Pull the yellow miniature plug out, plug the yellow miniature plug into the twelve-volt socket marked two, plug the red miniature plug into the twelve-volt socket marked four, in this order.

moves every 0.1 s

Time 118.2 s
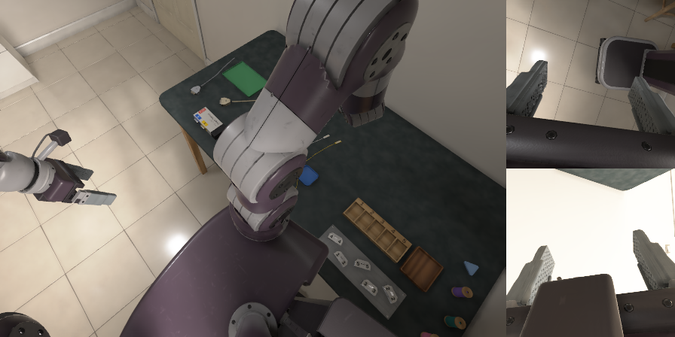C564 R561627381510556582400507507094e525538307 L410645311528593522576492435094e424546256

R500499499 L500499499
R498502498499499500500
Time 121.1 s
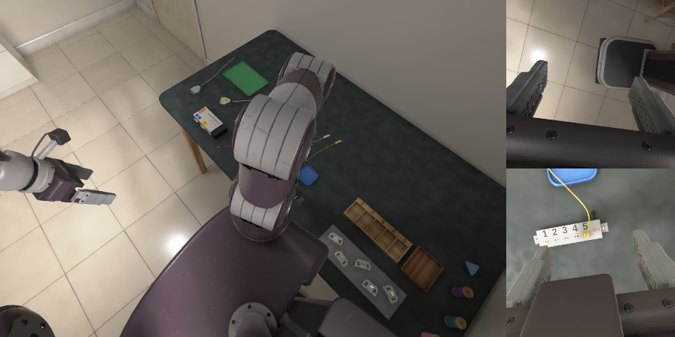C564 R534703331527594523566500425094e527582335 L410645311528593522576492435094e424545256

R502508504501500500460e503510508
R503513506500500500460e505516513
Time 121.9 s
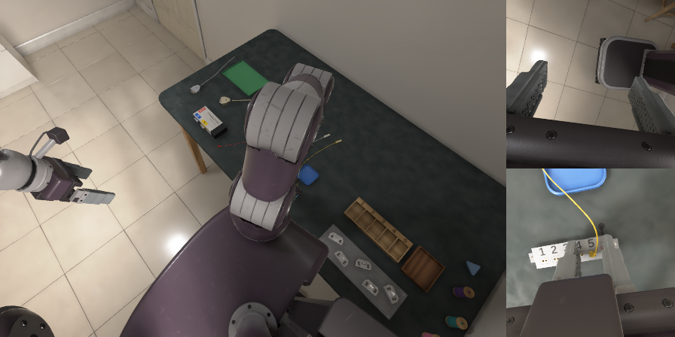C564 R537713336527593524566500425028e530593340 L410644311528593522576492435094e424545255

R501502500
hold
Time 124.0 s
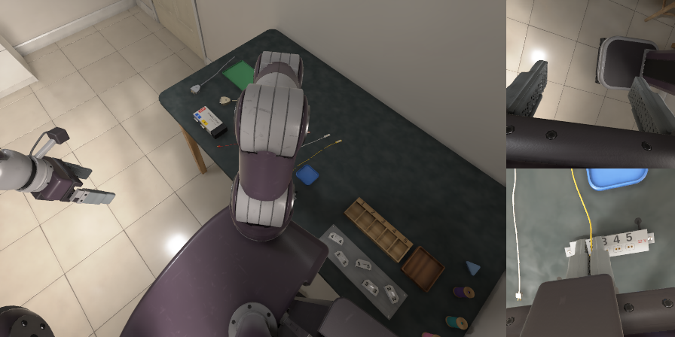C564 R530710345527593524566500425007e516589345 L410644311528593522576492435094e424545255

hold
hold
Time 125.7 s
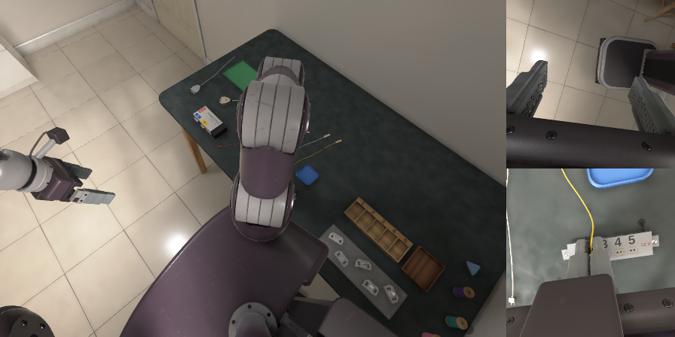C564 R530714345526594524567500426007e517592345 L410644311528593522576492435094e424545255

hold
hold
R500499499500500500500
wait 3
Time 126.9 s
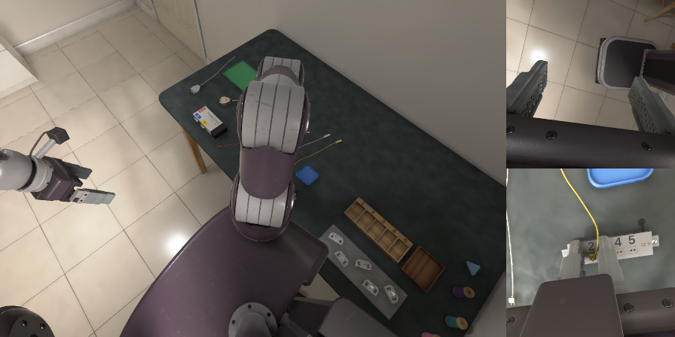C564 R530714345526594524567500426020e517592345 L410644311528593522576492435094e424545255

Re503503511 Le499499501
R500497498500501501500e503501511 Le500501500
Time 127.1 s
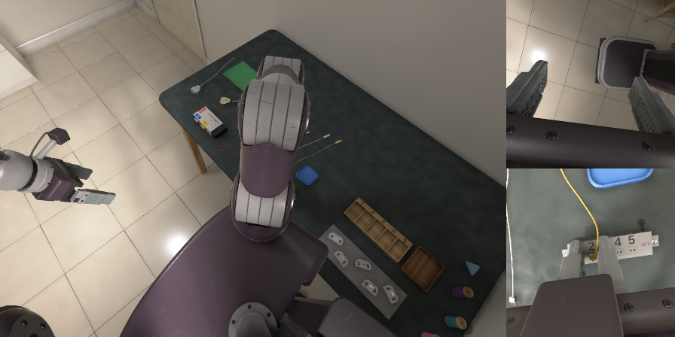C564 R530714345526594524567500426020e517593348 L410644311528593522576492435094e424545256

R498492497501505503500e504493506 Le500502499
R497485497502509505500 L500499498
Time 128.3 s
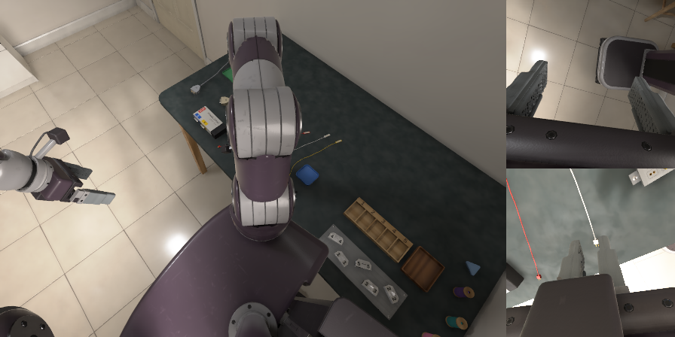C564 R502700361501599513533512407020e503574347 L410644311528593522576492435094e424545255

R455510534496499503500
R456511533496500502500
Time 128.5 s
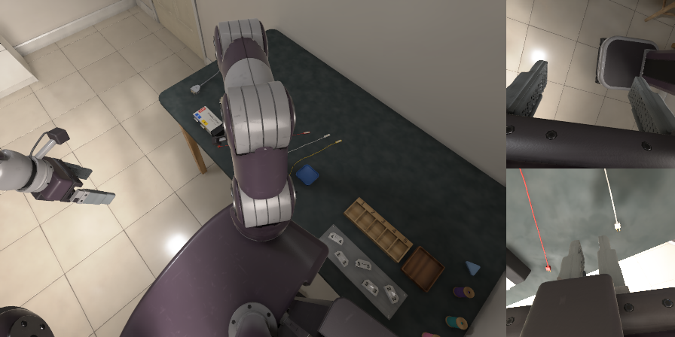C564 R493702368498600509534509406020e497577350 L410644311528593522576492435094e424545255

R455514532496502501500e471523510 Le500500500
R456516531496503499500
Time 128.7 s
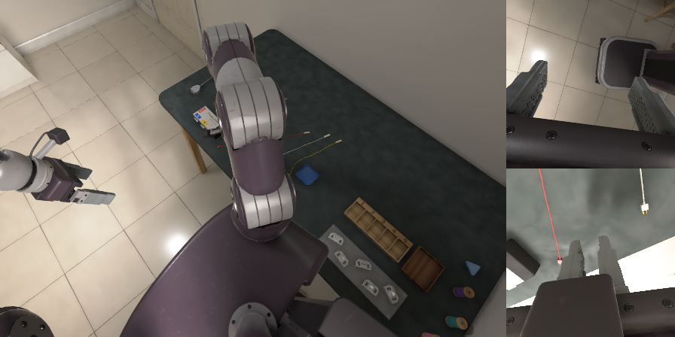C564 R485706375498600506533506406020e491581353 L410644311528594522576492435094e424545255

R461518528497505499500
R469519522497507498500
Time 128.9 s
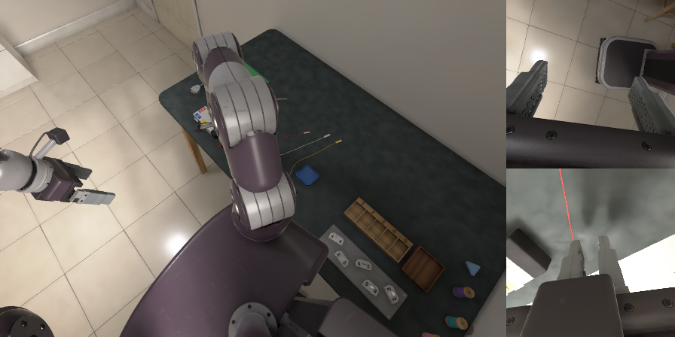C564 R479708379500600504531503405020e486587355 L410644311528593522576492435094e424545255

R480517514498508498500
R490512506499507499500
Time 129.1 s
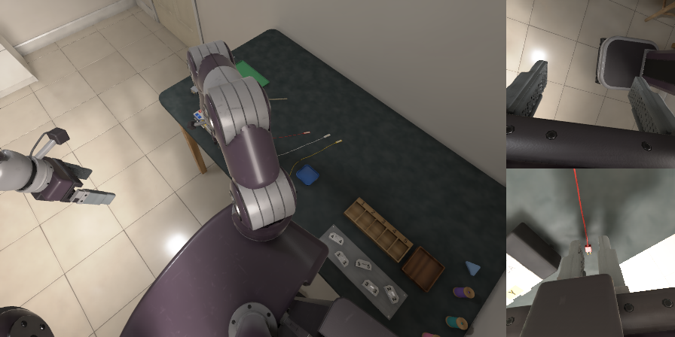C564 R472713384503600501524500403020e483593356 L410644311528593522576492435094e425544255

R496505501
R499501499501501500500
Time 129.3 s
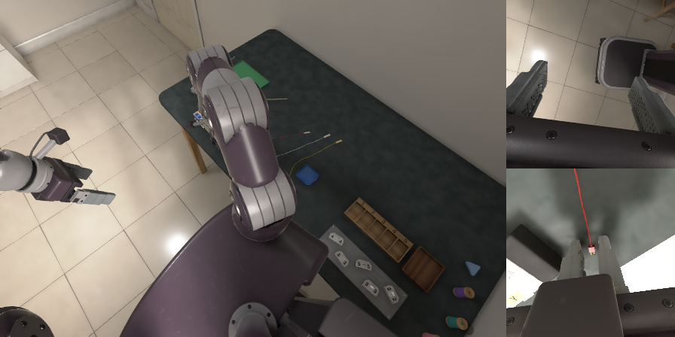C564 R471715385503600500521500402020e482595356 L410644311528593522576492435094e425544255

hold
hold
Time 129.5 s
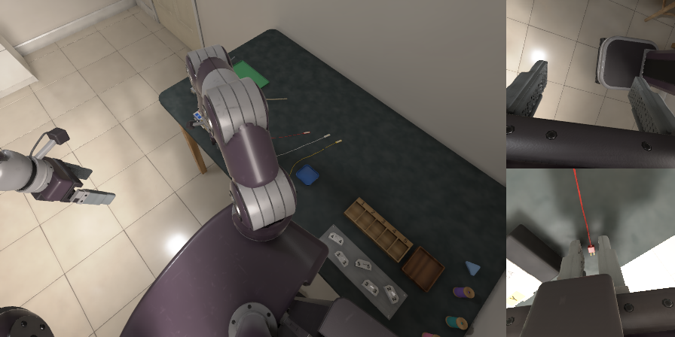C564 R471715385503600501520500402020e481595357 L410644311528593522576492435094e424544255

hold
R500500499
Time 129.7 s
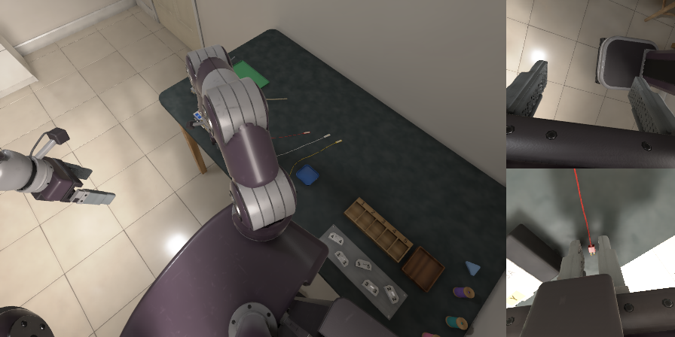C564 R471715385503600501521500402020e482595357 L410644311528593522576492435094e424545255

R502502500
R503503500500501500500
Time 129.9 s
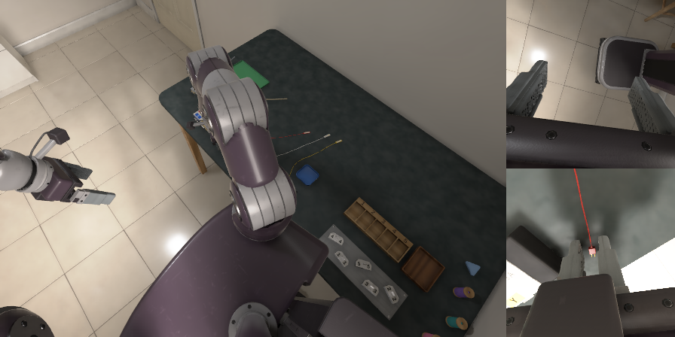C564 R471716385503600501521500402020e482596357 L410644311528593522576492435094e424545255

R503503500
R503503500
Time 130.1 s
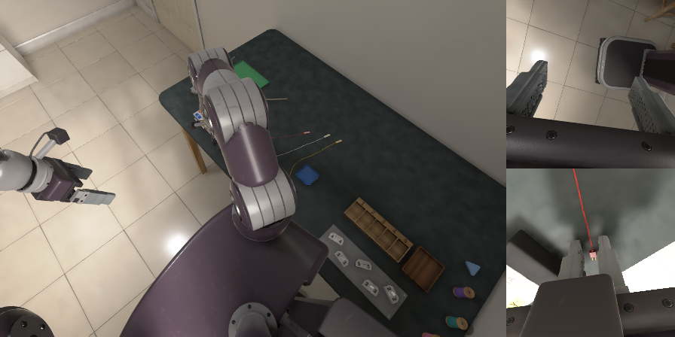C564 R472716385503600501520500402020e482596357 L410644311528593522576492435094e424545255

R503504499500500500500
R503504499
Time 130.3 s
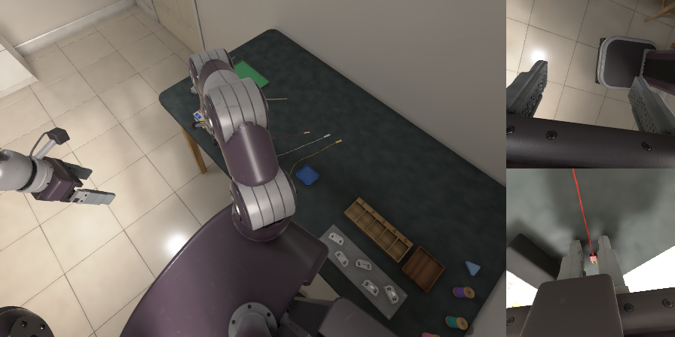C564 R473718385503600500520500402020e482597357 L410644311528593522576492435094e424545255

R503504499
R500499499
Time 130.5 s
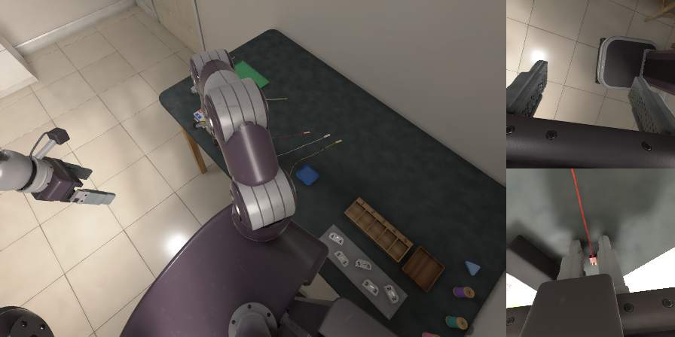C563 R473718386503600500520500402020e483598358 L410644311528593522576492435094e425545255

hold
hold
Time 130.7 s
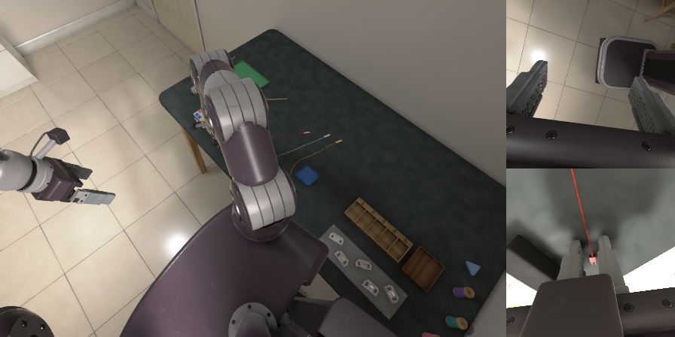C564 R473718385503600500520500402020e482598358 L410644311528593522576492435094e424545255

hold
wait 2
R500499499500500500480
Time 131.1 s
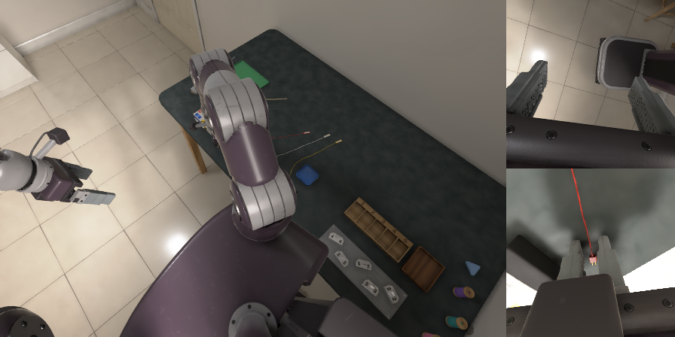C564 R473718386503600500520500402020e482598358 L410644311528593522576492435094e424545255

hold
hold
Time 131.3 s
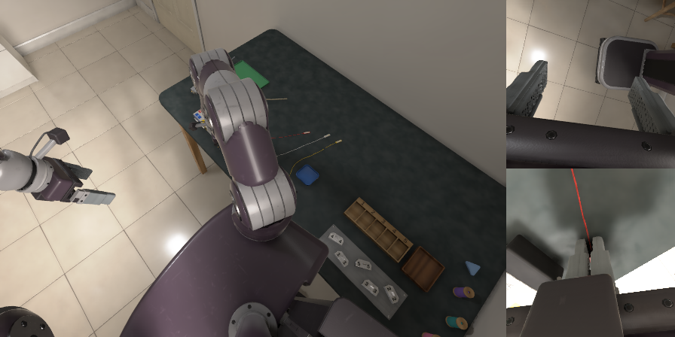C564 R473718386503600500520500402007e482598358 L410644311528593522576492435094e424545255

hold
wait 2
R505489497503498501500
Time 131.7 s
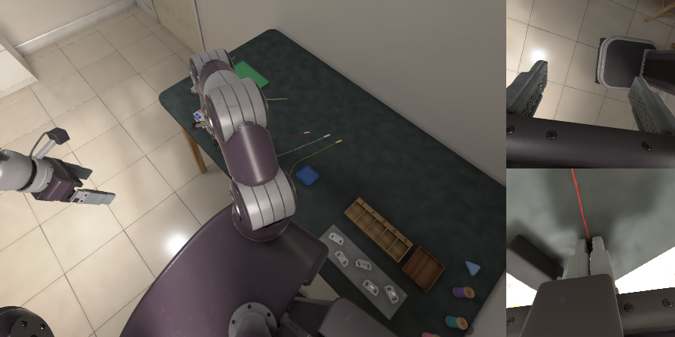C564 R473718385503600500520500402007e482598358 L410644311528593522576492435094e424545255

R511478493505495503500
R523471485507493504500
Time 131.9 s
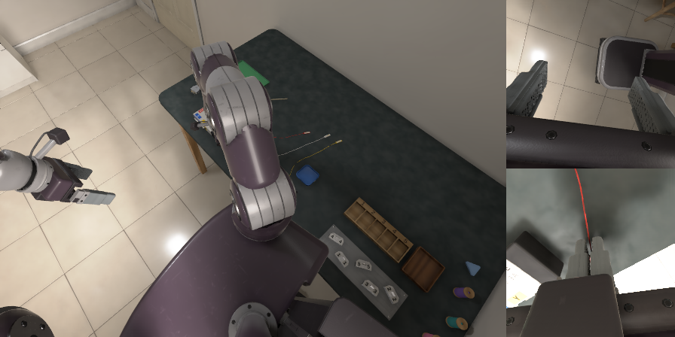C564 R475714384501600504523504403007e485593356 L410644311528593522576492435094e425545255

R534472479507493503500
R540476475507493501500e529472480 Le499501501
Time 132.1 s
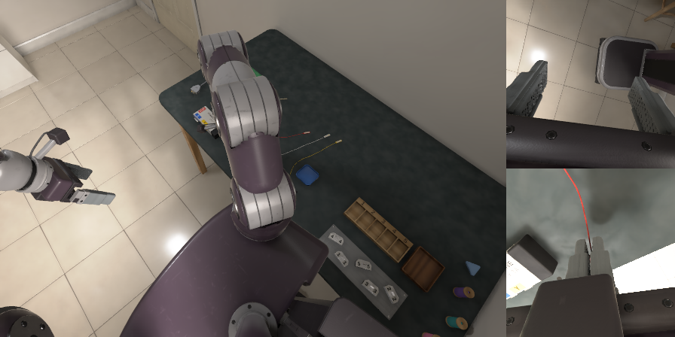C564 R481708381498599510528510404007e490585354 L410644311528593522576492435094e424545255

R542479473507493500500e533481465 Le499501501
R544483472507493498500e535489449 Le499501501
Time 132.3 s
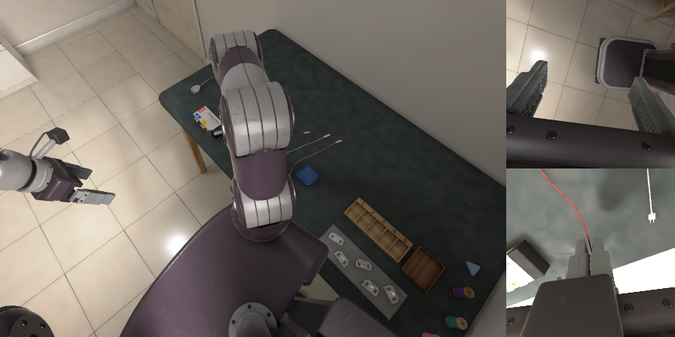C564 R492703374496599517534517407007e496580347 L410644311528593522576492435094e424545255

R543487473507494497500
R534491479505496497500
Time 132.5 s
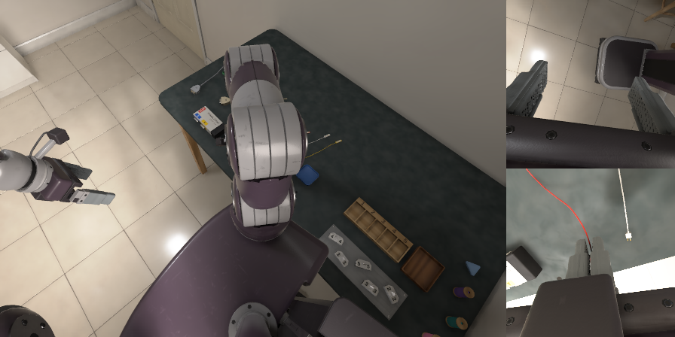C564 R500701369497598522538521410007e503579337 L410644311528593522576492435094e424545255

R522495486503497497500
R516497491502498497500
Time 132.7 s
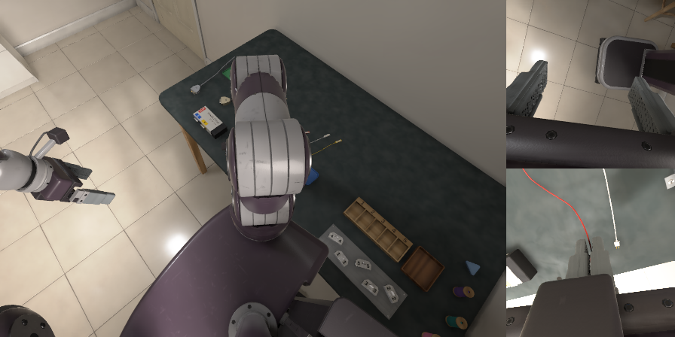C563 R504700367498597523540522411007e506579331 L410644311528593522576492435094e424545256

R516497491502498497500e507498491
R516496491502498497500e507494498 Le500500501
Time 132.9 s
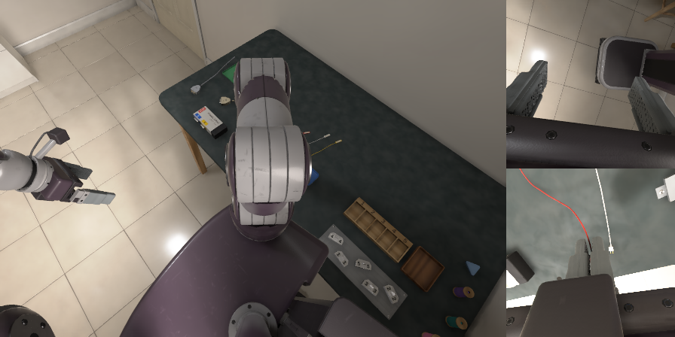C564 R507700364499597525541523412007e508578328 L410644311528593522576492435094e424545255

R517496490503498497500e507496497
R524496486504497496500e511494499 Le500500501
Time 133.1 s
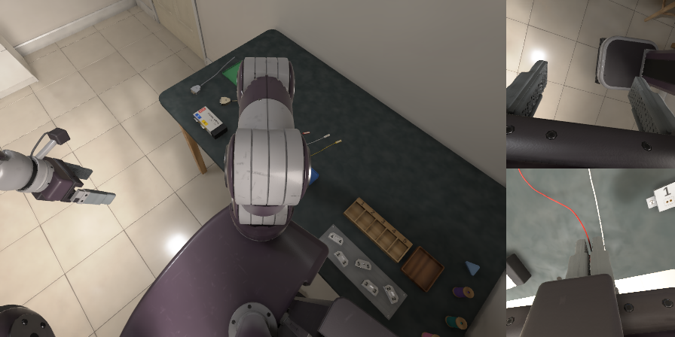C564 R510700363500596527544524413007e509578328 L410644311528593522576492435094e424545255

R536496478505496493500e518492503 Le500501500
R545497472506495489500e524495505 Le501502499
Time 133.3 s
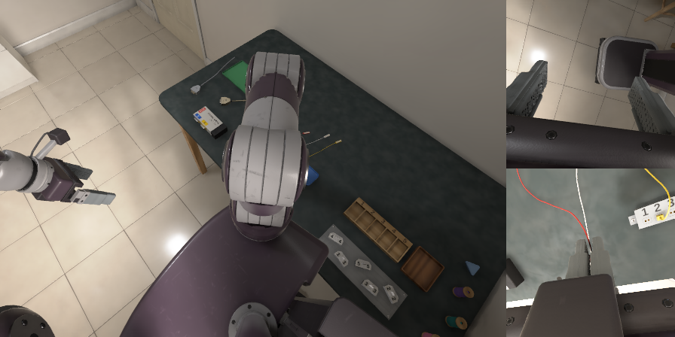C564 R516699359503595530547525415007e513576328 L410644311528593522576492435094e424545256

R548499470506495485500e526501508 Le500501499
R545503471505495482500e525510510
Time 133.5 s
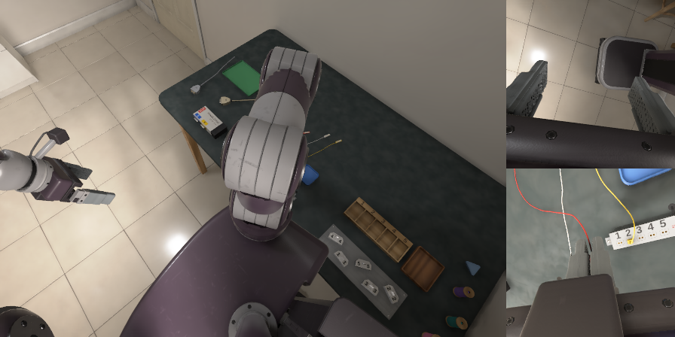C564 R527698352512593535554524419007e519575329 L410644311528593522576492435094e424545255

R539506475504496480500e519518513
R531510479503497479500e513526517
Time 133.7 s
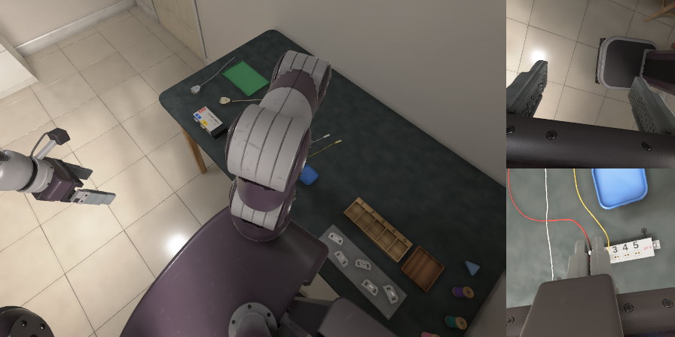C563 R535700348523589539559519422007e524579331 L410644311528593522576492435094e424545256

R524514484502497479500e504535519 Le501501499
R516517489502497480500e494540520 Le501500499
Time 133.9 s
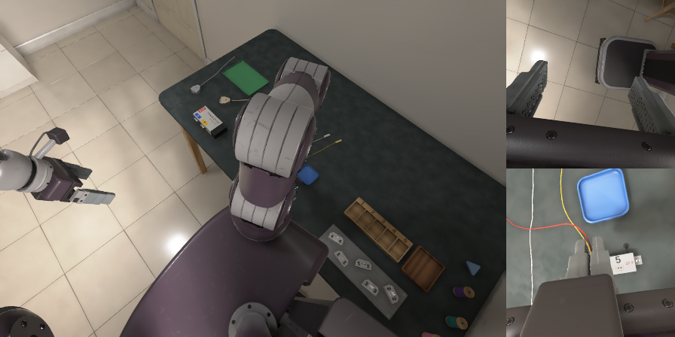C564 R538702346532586540562513423007e525585335 L410644311528593522576492435094e424545255

R509518493502497482500e484543520 Le500499500
R504517495503498485500e478542518 Le499500500
